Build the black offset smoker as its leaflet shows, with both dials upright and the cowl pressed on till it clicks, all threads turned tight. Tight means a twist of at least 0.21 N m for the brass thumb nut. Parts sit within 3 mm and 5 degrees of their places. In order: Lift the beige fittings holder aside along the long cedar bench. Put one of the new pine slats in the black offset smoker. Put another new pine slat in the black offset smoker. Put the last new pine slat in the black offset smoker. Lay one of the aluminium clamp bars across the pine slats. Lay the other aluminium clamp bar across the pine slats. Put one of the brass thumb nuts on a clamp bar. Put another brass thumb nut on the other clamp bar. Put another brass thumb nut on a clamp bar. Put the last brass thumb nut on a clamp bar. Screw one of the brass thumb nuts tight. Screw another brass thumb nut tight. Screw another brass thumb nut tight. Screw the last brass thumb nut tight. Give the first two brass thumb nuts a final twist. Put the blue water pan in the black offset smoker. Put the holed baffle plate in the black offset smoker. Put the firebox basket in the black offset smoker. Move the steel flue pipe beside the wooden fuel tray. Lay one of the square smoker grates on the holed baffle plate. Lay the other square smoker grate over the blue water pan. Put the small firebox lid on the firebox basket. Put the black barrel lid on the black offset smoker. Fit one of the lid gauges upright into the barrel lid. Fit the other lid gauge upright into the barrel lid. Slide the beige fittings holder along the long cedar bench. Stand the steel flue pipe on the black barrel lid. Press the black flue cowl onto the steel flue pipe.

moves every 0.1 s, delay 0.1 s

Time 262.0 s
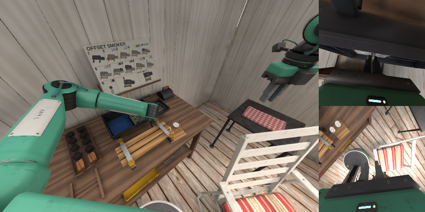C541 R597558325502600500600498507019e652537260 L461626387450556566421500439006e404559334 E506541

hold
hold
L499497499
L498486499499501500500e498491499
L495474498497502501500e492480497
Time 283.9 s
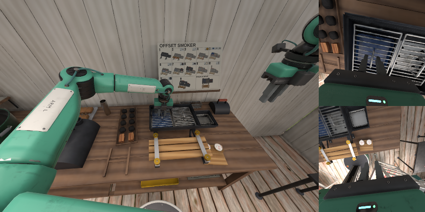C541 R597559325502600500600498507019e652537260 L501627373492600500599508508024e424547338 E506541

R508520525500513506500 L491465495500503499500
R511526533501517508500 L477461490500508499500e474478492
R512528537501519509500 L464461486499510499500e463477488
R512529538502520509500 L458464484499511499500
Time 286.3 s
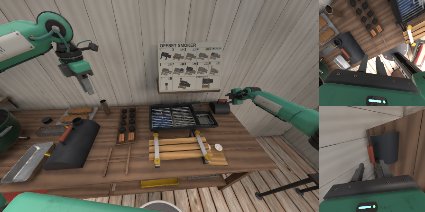C541 R637630422497573569502569427049e634572293 L425561343499600499581500441024e354532290 E506541

hold
hold
hold
hold
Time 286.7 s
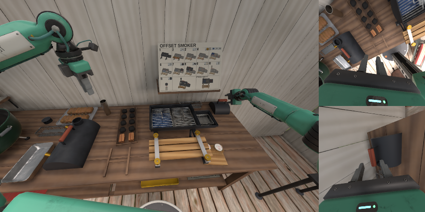C541 R637631423499572570501570428049e634572293 L425561343499600499581500442024e355532290 E506541

hold
R499498500 L501499499
hold
hold
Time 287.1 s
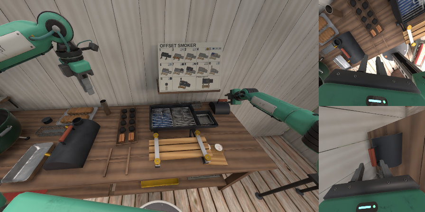C541 R637631423499572570501570428049e634572293 L425561343499600499581500442024e355532290 E506541

L500500499
hold
R499500500
R501508505
R502517512501499499500
R502522516
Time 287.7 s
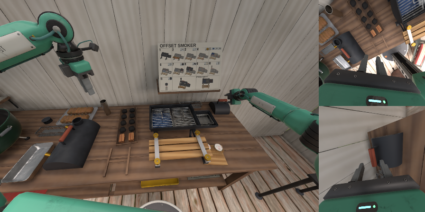C541 R637632424499572570501570428049e632573295 L425561343499600499581500442024e355532290 E506541

R501520517
R501515513500500499500
R500510508
R500504503
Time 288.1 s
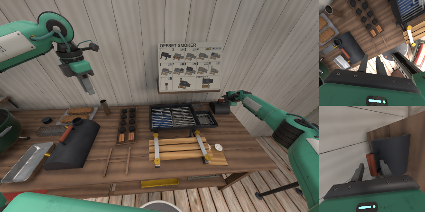C541 R638641431499571570502570429049e620581304 L425561343499600499581500442024e355532290 E506541

hold
hold
R499498497500500500460
R499498498500500500460
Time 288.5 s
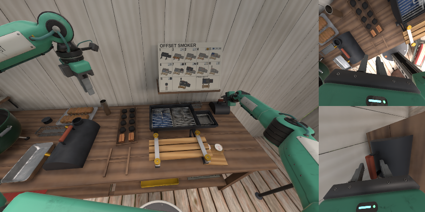C541 R638642433499571570503570429049e616582306 L425561343499600499581500442024e355532290 E506541

R499498498500500500466
hold
L500499499
hold
hold
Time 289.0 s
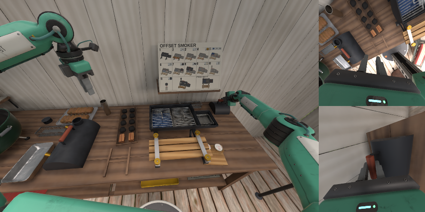C541 R638642433499571570503570429022e616582306 L425561343499600499581500442024e355532290 E506541

R499486496
R499472493
R501463481501500500500
R499465465501499500500e548471464
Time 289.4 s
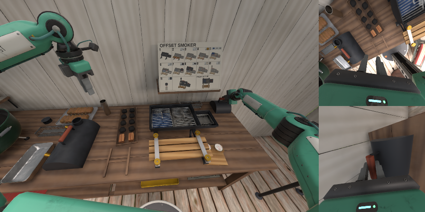C541 R638636431499572570503570428022e621578303 L425561343499600499581500442024e355532289 E506541

R494469456501498500500
R486471455
R478474457
R474474460500498501500
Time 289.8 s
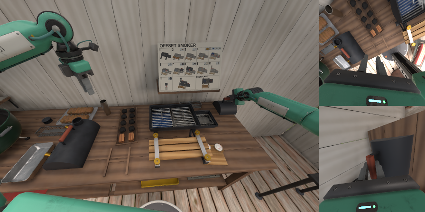C541 R634624414499571570504570429022e640566286 L425561343499600499581500442024e354532290 E506541

R471473463
R469472464
R465472468501498500500
R462472472
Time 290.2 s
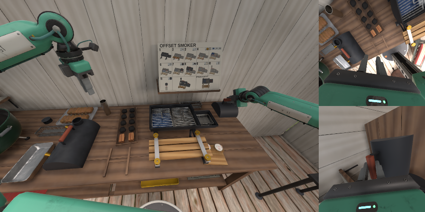C541 R622614398498571570504570429022e649560273 L425561343499600499581500442024e355532290 E506541

R458475476e502489495
R455479479500499500500
R452485480500498500500
R451489481
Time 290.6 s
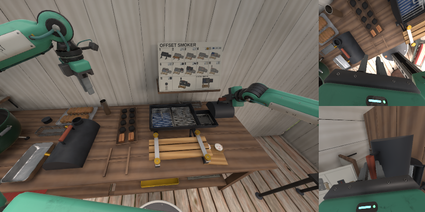C541 R605605388497571570506570429022e651555269 L425561343499600499581500442024e355532290 E506541

R452494482500499501500
R454497483
R462498486
R472498489
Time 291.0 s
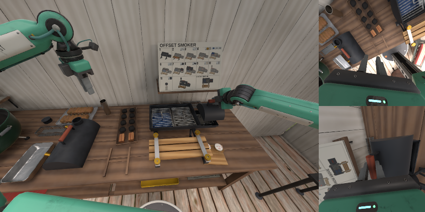C541 R585604382496571570506570429022e649555274 L425561343499600499581500442024e355532290 E506541

R484498493e496497507
Le501497501
hold
hold
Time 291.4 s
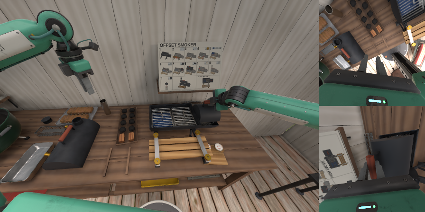C541 R579604380495571570506570429022e647555277 L425561343499600499581500442024e355532290 E506541

hold
hold
R500509500
R500520500
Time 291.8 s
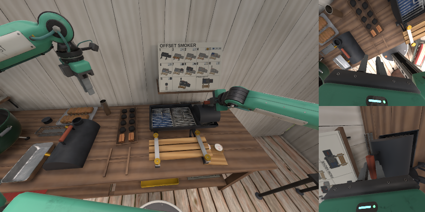C541 R579605380495571570506570429022e647555277 L425561343499600499581500442024e355532290 E506541

R500522499
R500515499
R500509499
R500506498
